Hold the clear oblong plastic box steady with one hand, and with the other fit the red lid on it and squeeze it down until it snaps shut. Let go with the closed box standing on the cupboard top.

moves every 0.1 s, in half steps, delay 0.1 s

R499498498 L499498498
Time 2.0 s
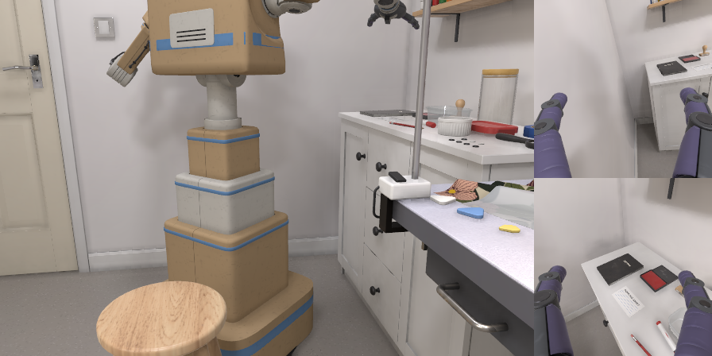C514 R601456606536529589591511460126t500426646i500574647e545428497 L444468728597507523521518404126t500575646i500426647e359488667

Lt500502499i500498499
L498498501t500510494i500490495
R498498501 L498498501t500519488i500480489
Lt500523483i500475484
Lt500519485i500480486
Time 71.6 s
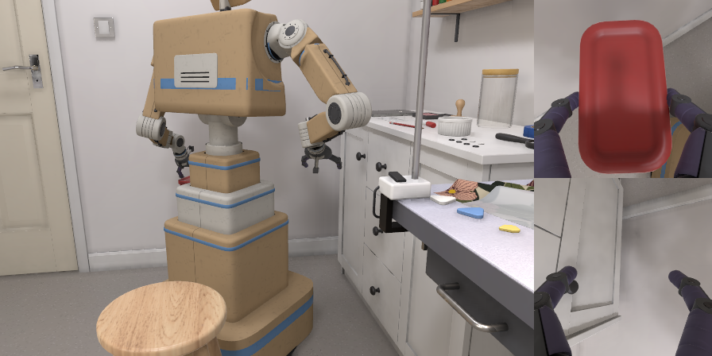C514 R549574622525560576405500530107t500438646i500562647e550516518 L411610724521584549592500461091t500554646i500447647e392537634

R498454499e497456498 L500452500499500502500e503456500
R498456499e497456498 L498454499e504458498
R500458500e497458498 L500458500e506458499
R498462499e496458499 L498462499e506458499
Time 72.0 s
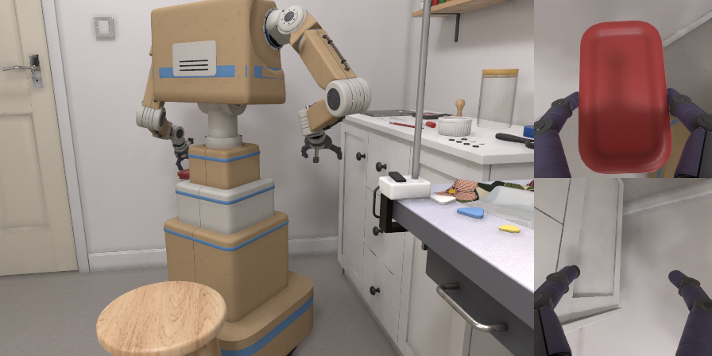C514 R548565622524560576405500530107t500438646i500562647e549507518 L411601724521585549592500461091t500554646i500447647e393528634

R498470499e493466499 L498470499e506464499
R498476499e494474498 L498476499e506474499
R498484499e497486498 L500484500e506486499
R501490498e497492498 L500490500
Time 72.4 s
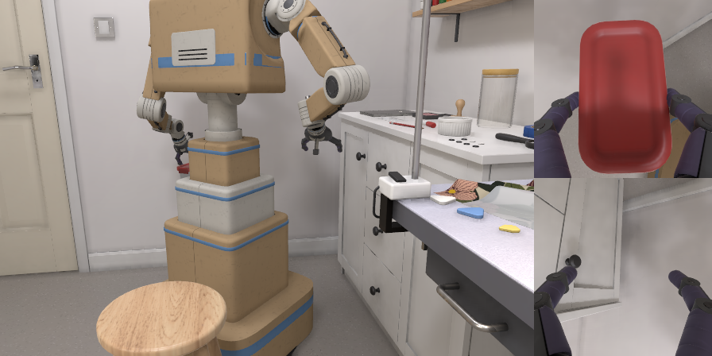C514 R548559622524560576405500530107t500438646i500562647e548500518 L411595724521585549592500461091t500554646i500447647e394520634

R500494500
hold
hold
hold
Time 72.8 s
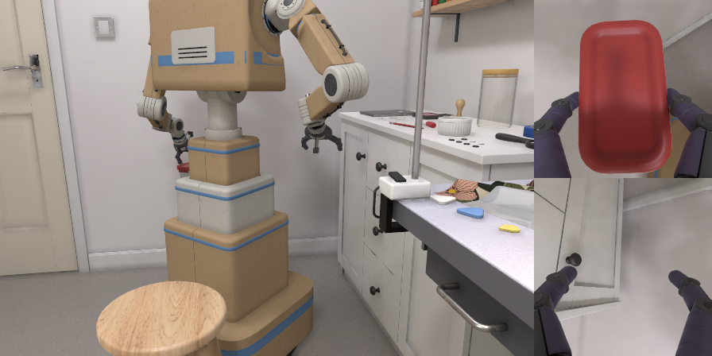C514 R548558622525560576405500530107t500438646i500562647e547499518 L411594724521585549592500461091t500554646i500447647e394520634

Rt500498500i500501500 L507490498500502500500
L518484496500508500500
L535474494500516500500
R500496500 L549462493501524498500
R498490506500498500500 L571448490501534498500
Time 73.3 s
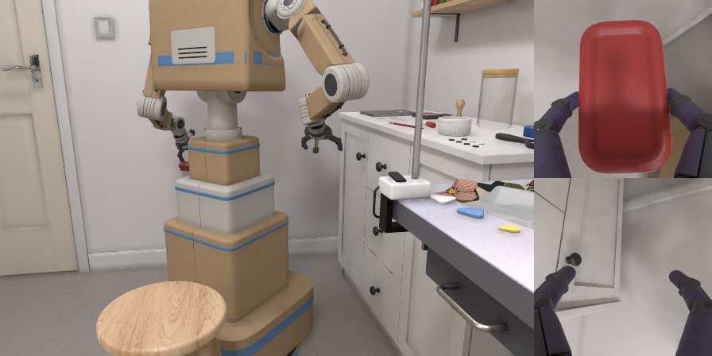C514 R548558622525560576405500530109t500437646i500562647e547499518 L413592724522585548590500457091t500554646i500447647e394520634

R496482515498492499500 L587438487501542498500
R492468529497486500500 L601428488501548498500
R491456544497480500500 L607426488500550497500
R487444558496474499500 L610424487500552497500
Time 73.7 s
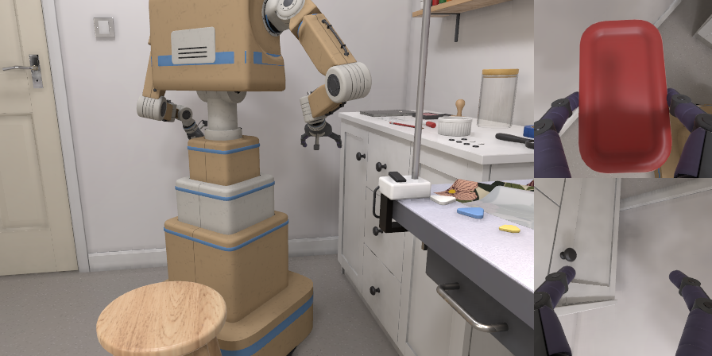C514 R548555625521561577403501526109t500437646i500562647e550499519 L432580721536584540574501433091t500554646i500447647e394520637

R484438566496470499500 L607424488500550497500e483504612
R481430569496466499500 L609424484500550497500e464488642
R482430568496464499500 L604430478498550499500e468472660
R487430568493460499500 L605430471498550499500e488458667
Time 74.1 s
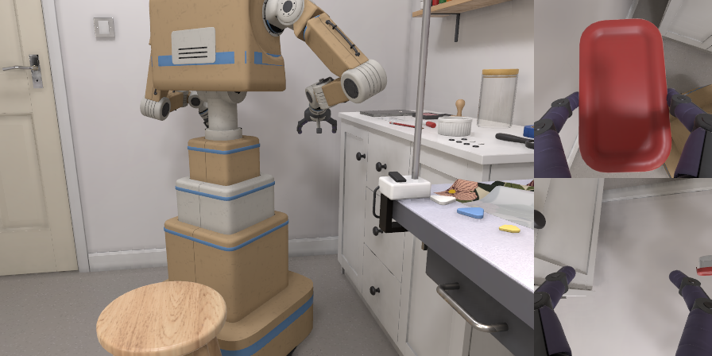C514 R544543638506562578400502506109t500436646i500562647e563498530 L455564717548583527547501412091t500554646i500447647e391521657

R494436566491458498500 L603430469498550499500e513444664
R500438564490454497500 L600432467498548499500e536432651
R503438564488452499500 L600432464498546499500e559426636
R507444559488450499500 L598436460498544499500e576428611
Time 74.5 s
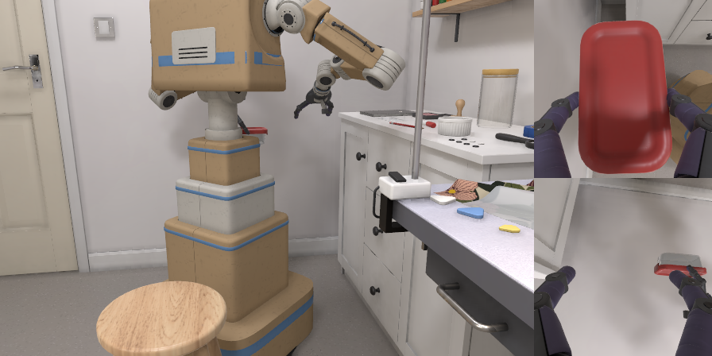C514 R542530653486565574403504477110t500436646i500562647e581489553 L477551711554583509514502401091t500554646i500447647e393511689

R507446556488448499500 L600434457497546498500e590426592
R506448553490450500500 L599436456497544498500e596424576
R507448552490450500500 L601436453498542499500e601416562
R508454547491454498500e504436598 L601438450498542499500e606410550
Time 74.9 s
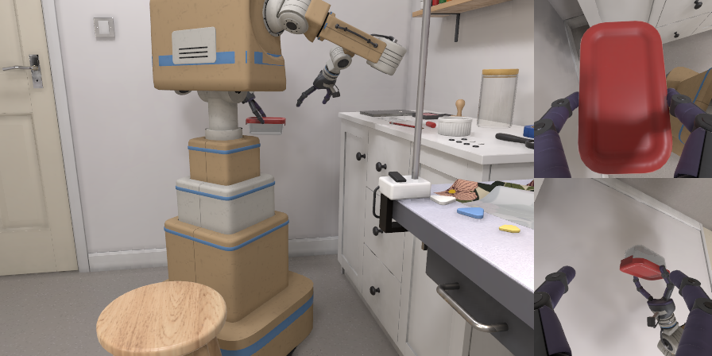C514 R543519665463571560416503445110t500436646i500562647e587480573 L498539702555583492483501401091t500554646i500447647e410497708

R507458543494460498500e500424587 L599438449498540499500e607404536
R505470529494470498500e498436564 L595442450500538497500e605404519
R504478518497480498500e495454545 L593442454501538498500e604410501
R499488507 L579450461501532498500e594432485
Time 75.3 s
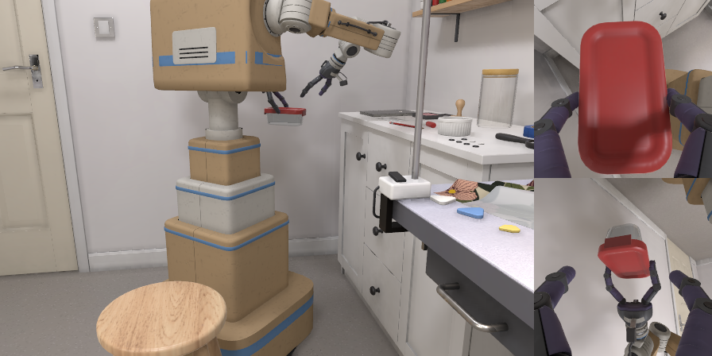C514 R545512673448574543436500424110t500436646i500562647e588467590 L518528691550583476457501410091t500554646i500447647e432478716

R499494502 L564458467500526497500
L541470477500518497500
L524480486501510498500
hold
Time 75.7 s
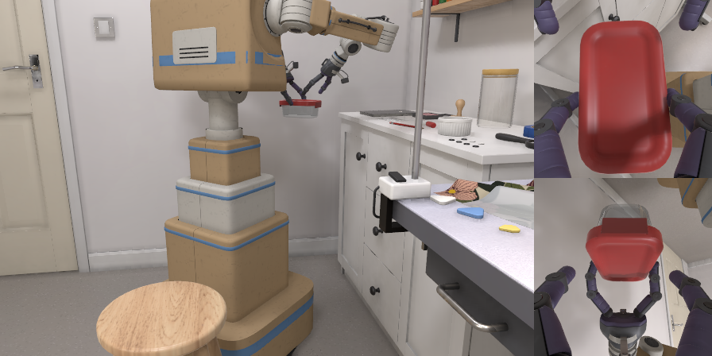C514 R545511674447574541439500421110t500436646i500562647e587464592 L531520684545583467440501420091t500554646i500447647e447467712

L500494497
hold
L498496499
hold
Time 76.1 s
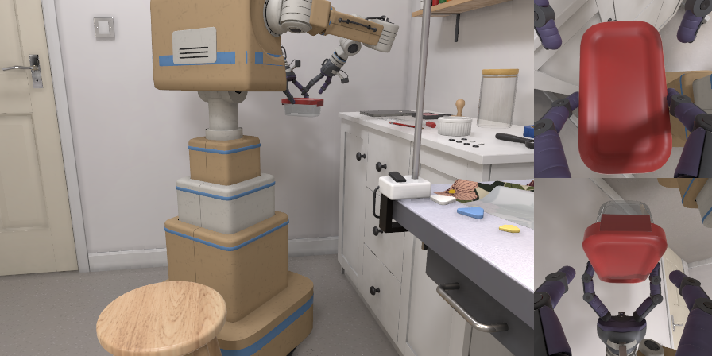C514 R545511674447574541438500421110t500436646i500562647e587464592 L533519683545583467439502421091t500554646i500447647e449466711

hold
hold
hold
R496496499 L494498498
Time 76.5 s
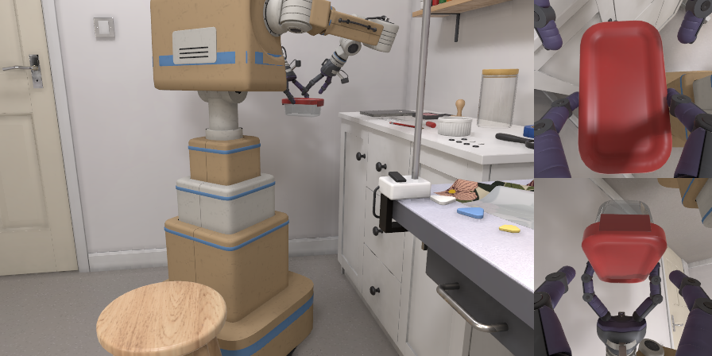C514 R545511674447574541438500421110t500436646i500562647e587464592 L533519683545583467439502421091t500554646i500447647e449466711

R494496498 L493498499
hold
hold
hold
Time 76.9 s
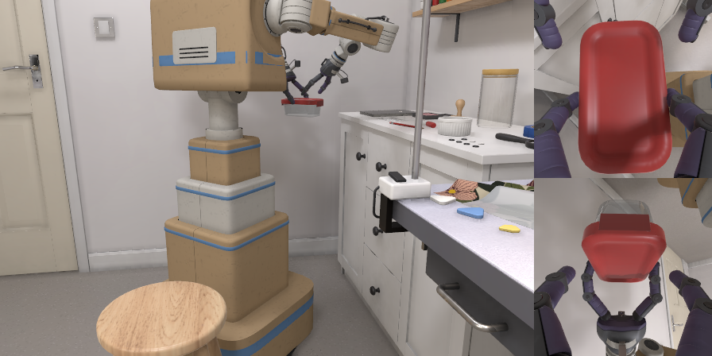C514 R545511674447574541438500421110t500436646i500562647e587464592 L533519683545583467439502421091t500554646i500447647e449466711

R493506502
R487516507
R479530514501498498500
R472538519504498498500
R474534517
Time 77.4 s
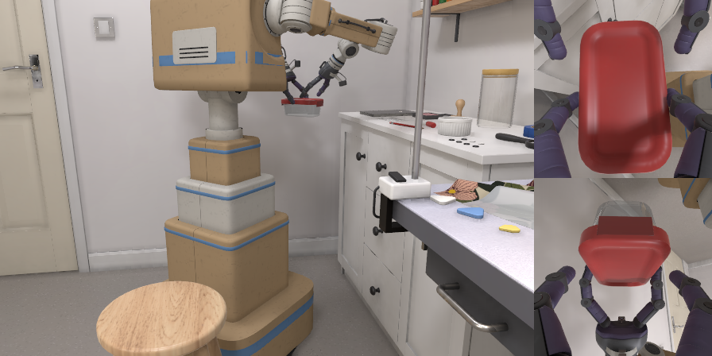C514 R544513675447574541438500421110t500436646i500562647e586466594 L533519683545583467439502421091t500554646i500447647e449466711

R477522513
R488508506
hold
hold
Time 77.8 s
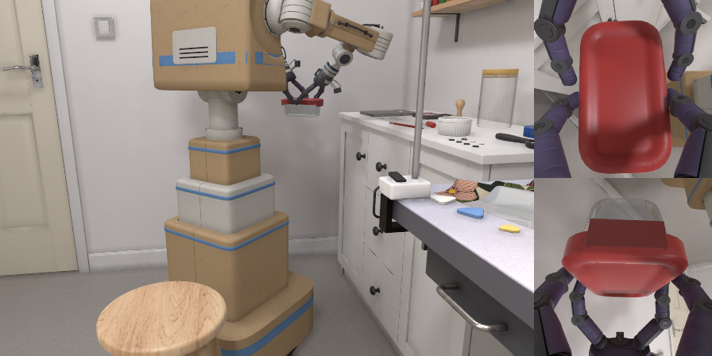C514 R539520679447574542439501421110t500436646i500562647e584470596 L533519683545583467439502421091t500554646i500447647e449466711

Rt500507500i500494500
Rt500513500i500488500
Ri500488500
Rt500508500i500488500
Rt500498501i500492501
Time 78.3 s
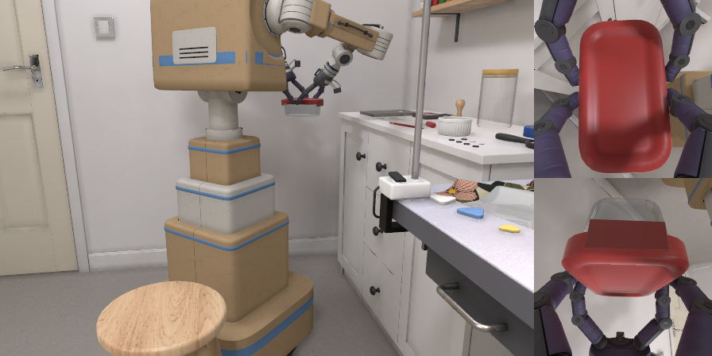C514 R539520679447574542439502421094t500445646i500556646e584470596 L533519683545583467439502421091t500554646i500447647e449466711

Rt500508502i500478501
Rt500519501i500465498 L497496498
Rt500524499i500463496
Rt500527498i500461495 L497496498500502500500
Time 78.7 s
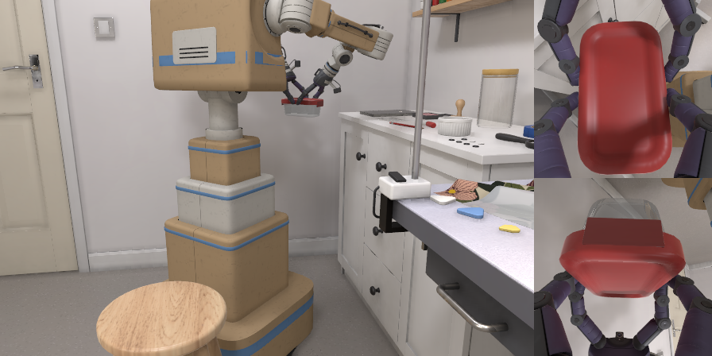C514 R539520679447574542439502421092t500445647i500553647e584470596 L533519684545583467439502421091t500554646i500446647e449466711

Ri500461494 L497496498
hold
Ri500460494
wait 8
Lt500487500i500521500
Lt500501500i500500501
Lt500502500i500498500
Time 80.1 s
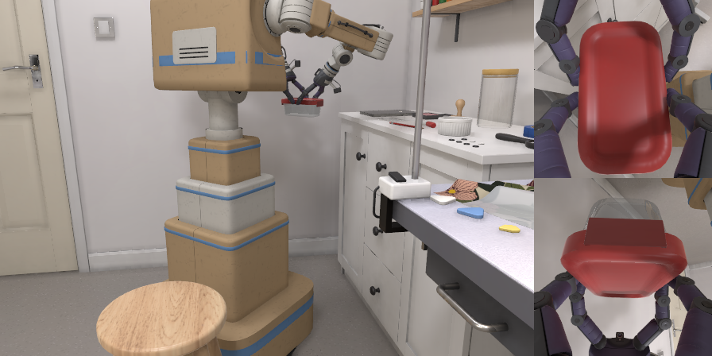C514 R539520679447574542439502421091t500446647i500553647e584470596 L533519683545583467439502421091t500554646i500446647e449466711

Lt500504500i500497500
Lt500511500i500491500
Lt500511500i500487500
Lt500509500i500491500
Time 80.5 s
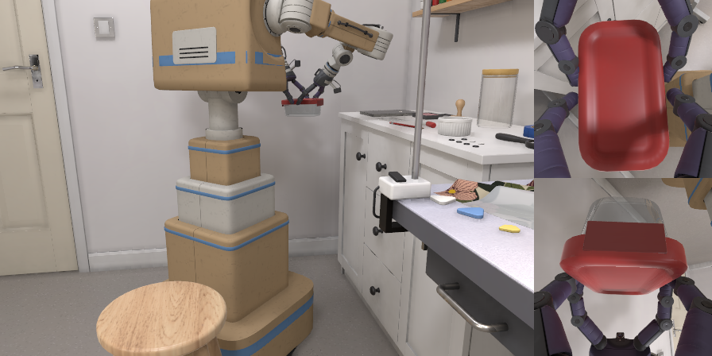C514 R539520679447574542439502421091t500446647i500553647e584470596 L533519683545583467438502421107t500562646i500438647e449466711

Li500497500
Li500501500
hold
hold
hold
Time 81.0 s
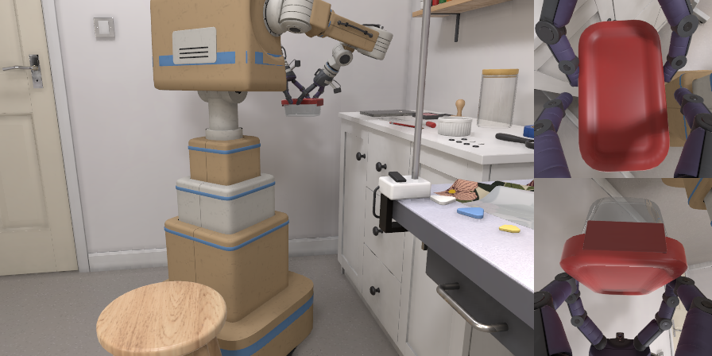C514 R539520679447574542439502421091t500446647i500553647e584470596 L533519683545583467438502421118t500568646i500433647e449466711

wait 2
L494494501
L490486503
L483474509e489482511
L472460516e478464521
L457452525e461450530
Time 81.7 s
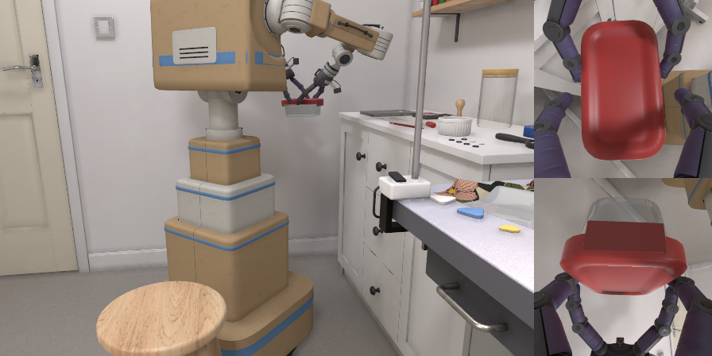C514 R539520679447574542439502421091t500446647i500553647e584470596 L530516685545583467438502421118t500568646i500433647e448465713

L438454533500502500500e441448535
L422458540498504499500e427454537
L412462543497506500500e421460532
L418468540499506502500e429468523
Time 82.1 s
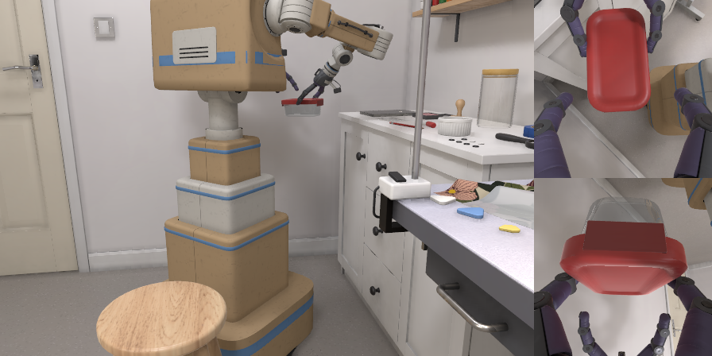C514 R539520679447574542439502421091t500446647i500553647e584470596 L518507692545583466437502422118t500568646i500433647e436455720

L427472534499506502500e438478514
L447480525
L464484517
L481490508500502500500
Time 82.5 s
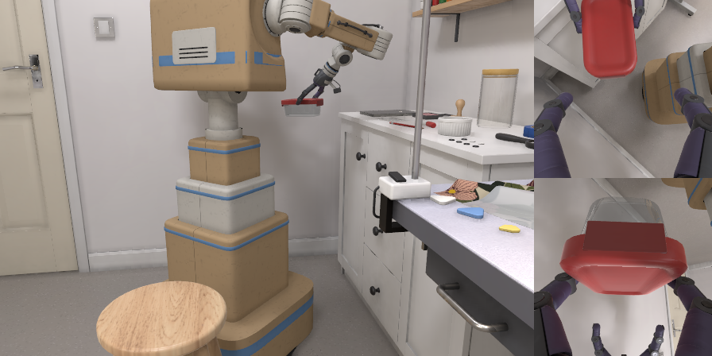C514 R539520679447574542439502421091t500446647i500553647e584470596 L505502699544583465435501424118t500568646i500433647e422450724

L490494503
hold
hold
hold
hold
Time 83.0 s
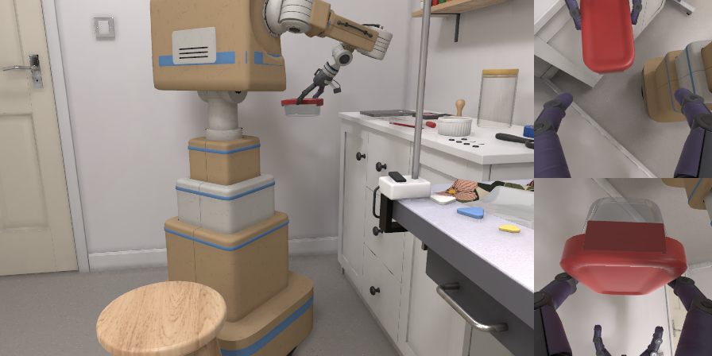C514 R539520679448574542439502421091t500446647i500553647e584470596 L503502700543583464435501424118t500568646i500433647e419450724

hold
L501498496
hold
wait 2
R501490496
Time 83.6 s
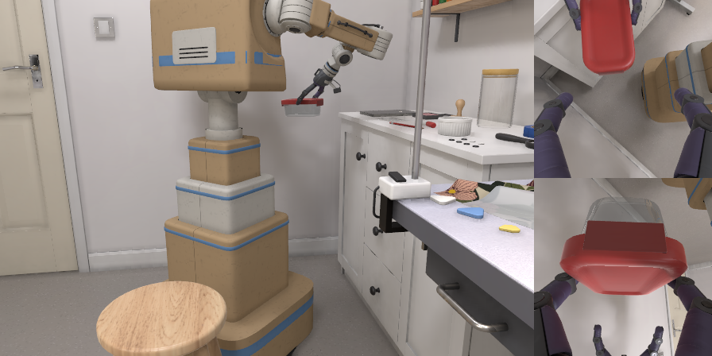C514 R539520679448574542439502421091t500446647i500553647e584470596 L503502700543583464435501424118t500568646i500433647e420450724

R505482491500502500500
R511470486500506500500
R519458476500508500500
R530446465500512500500
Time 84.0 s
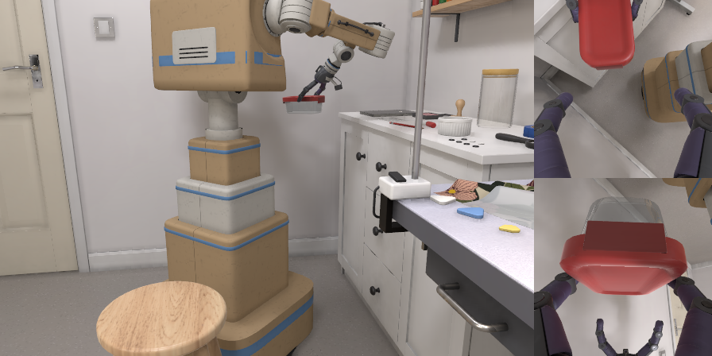C514 R541516677449574543437502422091t500446647i500553647e585469595 L503502700543583464435501424118t500568646i500433647e420450724

R540440455502516501500
R552446444502520501500
R561454433502522501500
R566468430499524502500
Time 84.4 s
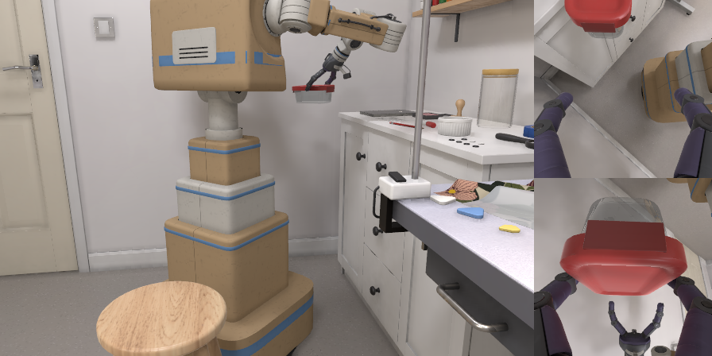C514 R550505668455574550428502431091t500446647i500553647e590465583 L503502700543583464435501424118t500568646i500433647e420450724

R571476429499526502500
R576484433500526503500
R578488437502524501500
R581492439502524501500
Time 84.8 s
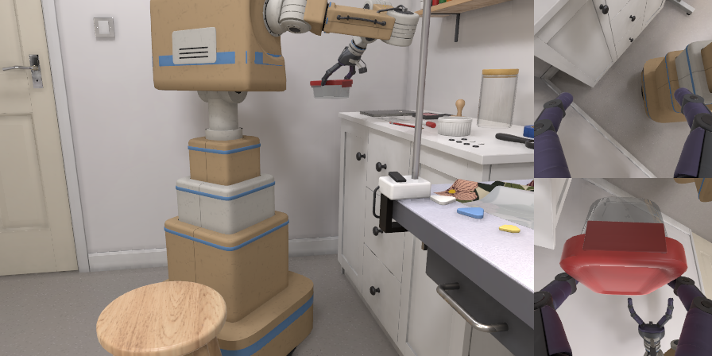C514 R566501654464573558416502446091t500446647i500553647e593462563 L503502700543583464435501424118t500568646i500433647e420450724

R583494443500524500500
R585498445500522500500
R583498446500522500500
R583498446502522501500
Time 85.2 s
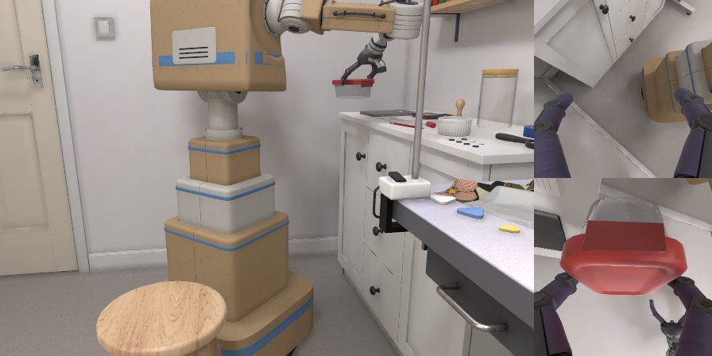C514 R584501642474573564408502460091t500446647i500553647e591459547 L503502700543583464435501424118t500568646i500433647e420450724

R583500446500522500500
R583502446500522500500
R584502449500522500500
R587504449500522500500
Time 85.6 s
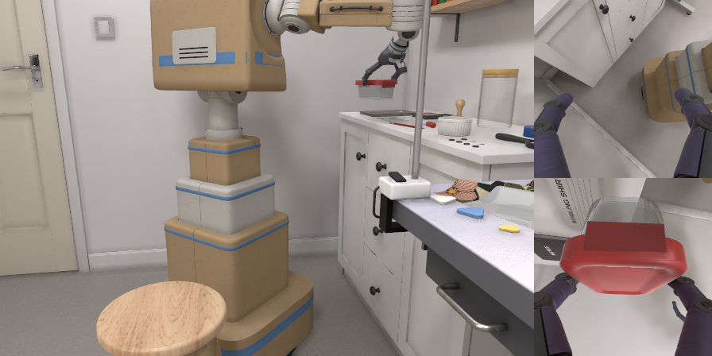C514 R601501631483572567403501475091t500446647i500553647e588455536 L503502700543583464435501424118t500568646i500433647e420450724

R587508449500522500500
R584508452500522500500
R585510450501522498500
R585510450501522498500
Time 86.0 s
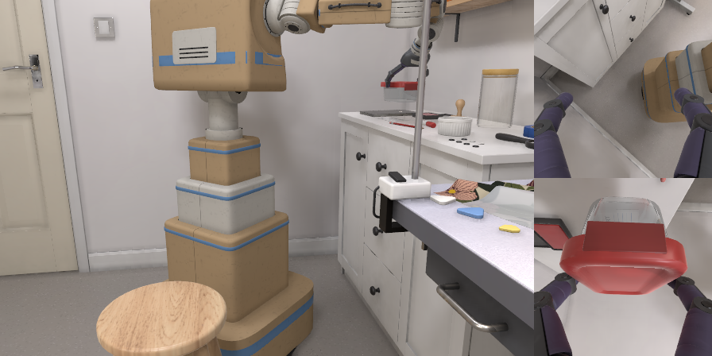C514 R620503621493572569401500490091t500446647i500553647e586454533 L503502700543583464435501424118t500568646i500433647e420450724

R585510450500522500500
R584510455500522500500
R576512458500520500500
R565516462500518500500
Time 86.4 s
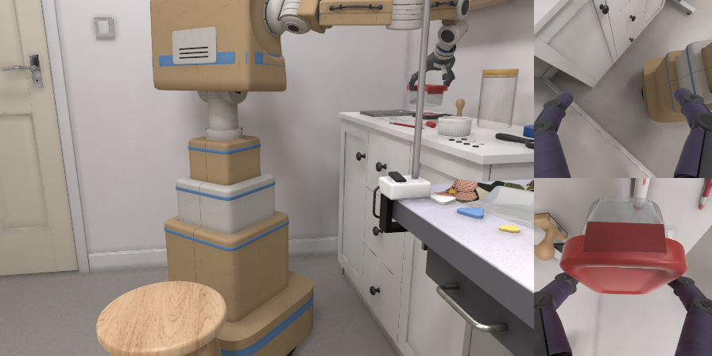C514 R639506611503571570400500504091t500446647i500553647e587455535 L503502700543583464435502424118t500568646i500433647e420450724

R551518471500514500500
R531524484500508497500
R513526493
R502524497498502499500
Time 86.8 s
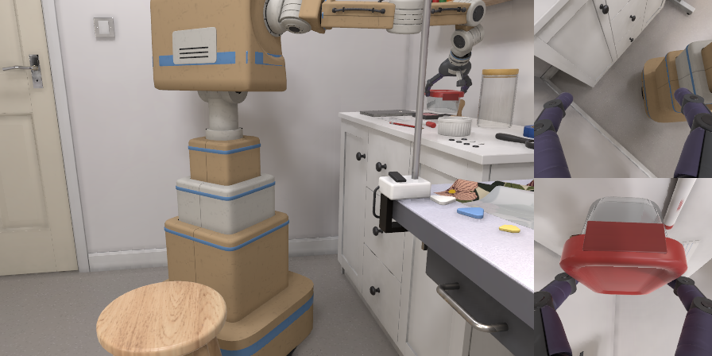C514 R648512605508571570401500512091t500446647i500553647e590456541 L503502700543583464435501424118t500568646i500433647e419450724

R497516500
R494508501
hold
hold
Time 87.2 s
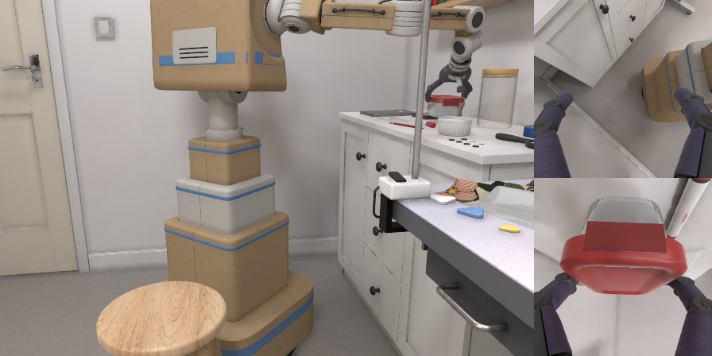C514 R649515605509571569401499513091t500446647i500553647e590458542 L503502700543583464435501424118t500568646i500433647e419450724

hold
hold
hold
R494494501
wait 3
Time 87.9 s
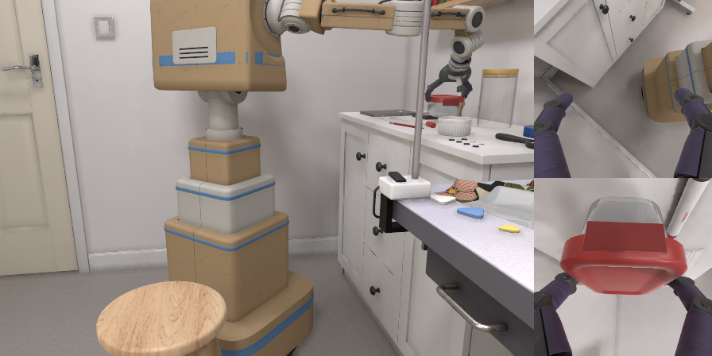C514 R649515605509571569401500513091t500446647i500553647e590458542 L503502700543583464435501424118t500568646i500433647e420450724

R496498499
R496502499
R494506501
R494510501
R493514499
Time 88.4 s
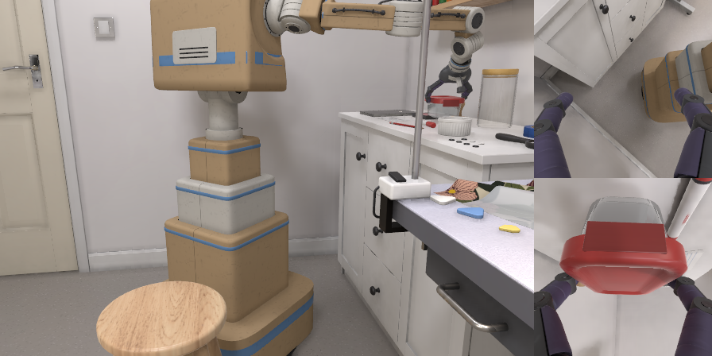C514 R649516605509571569401500513091t500446647i500553647e590458542 L503502700543583464435501424118t500568646i500433647e420450724

R496516499
R496514499
R496512499
R496508499
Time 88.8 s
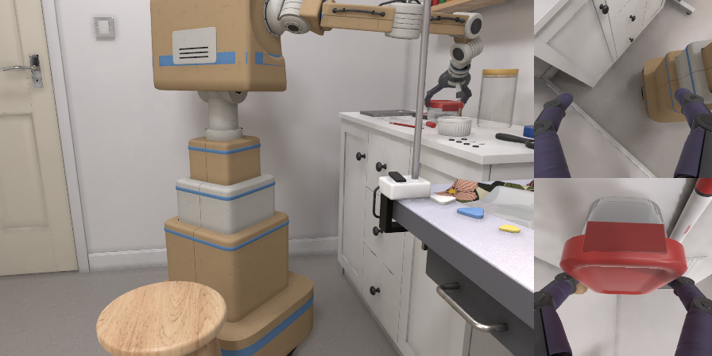C514 R649520605509571569401500513091t500446647i500553647e589460542 L503502700543583464435501424118t500568646i500433647e420450724

R496504499
hold
hold
Rt500513500i500479500
Rt500501500i500500501
